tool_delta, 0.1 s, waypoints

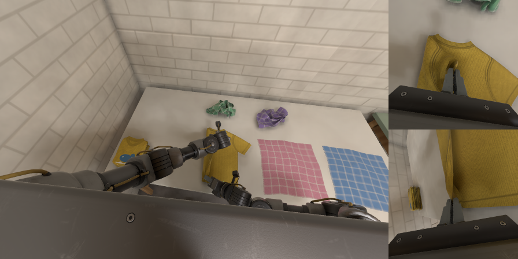R 68 763 192, -54 64 54, 71 70 -12, 3. L 143 771 422, 9 87 49, 98 -1 -17, 4. Base. Head 6 57. Camera 1598, 0 84 54, 100 0 0

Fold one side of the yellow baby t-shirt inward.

R500507501501500501497 L500500500500500500502 B500500500 E504502
